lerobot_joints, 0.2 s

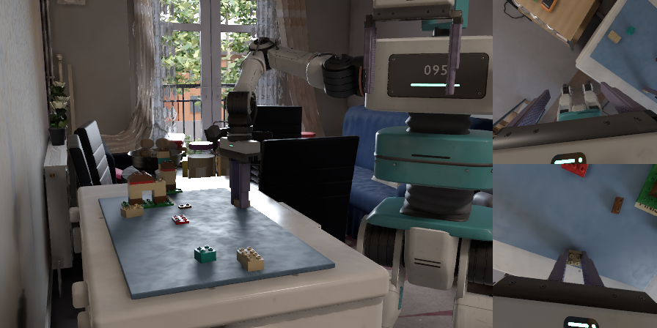R joints 63 120 -89 135 -97 65 46, 193 -461 28, 0 0 -100, -49 -87 0, 31. L joints 122 9 -84 84 121 -103 81, 373 -15 339, 0 0 -100, 0 -100 0, 128. Torso joints 380. Base. Camera 1314 152 371, -87 -46 -19, -47 88 0
{"right_j1.pos": 62.9, "right_j2.pos": 119.8, "right_j3.pos": -88.9, "right_j4.pos": 134.9, "right_j5.pos": -96.6, "right_j6.pos": 64.7, "right_j7.pos": 46.0, "right_grip.pos": 24, "left_j1.pos": 122.0, "left_j2.pos": 8.8, "left_j3.pos": -83.6, "left_j4.pos": 84.4, "left_j5.pos": 121.2, "left_j6.pos": -103.0, "left_j7.pos": 81.1, "left_grip.pos": 100, "t1.pos": 380.1, "forward.pos": 0.0, "left.pos": 0.0, "turn_left.pos": 0.0}

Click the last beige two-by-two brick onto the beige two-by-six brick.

{"right_j1.pos": 63.8, "right_j2.pos": 121.7, "right_j3.pos": -84.4, "right_j4.pos": 133.9, "right_j5.pos": -91.8, "right_j6.pos": 68.4, "right_j7.pos": 42.9, "right_grip.pos": 17, "left_j1.pos": 122.0, "left_j2.pos": 8.7, "left_j3.pos": -83.6, "left_j4.pos": 84.4, "left_j5.pos": 121.2, "left_j6.pos": -103.0, "left_j7.pos": 81.1, "left_grip.pos": 100, "t1.pos": 380.0, "forward.pos": 0.0, "left.pos": 0.1, "turn_left.pos": 0.0}
